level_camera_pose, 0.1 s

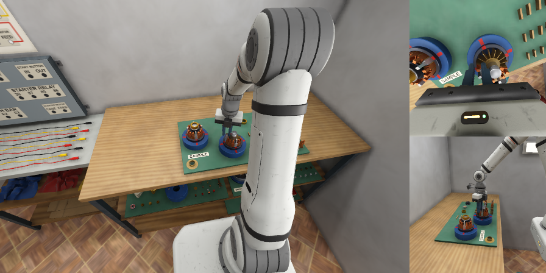R 101 572 535, 0 100 0, 98 0 -20, 14. Base. Camera 680, 0 74 67, 100 0 0
R525643384500600500598500480014 B500500500

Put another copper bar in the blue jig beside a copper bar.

R525642384500600500598500480021
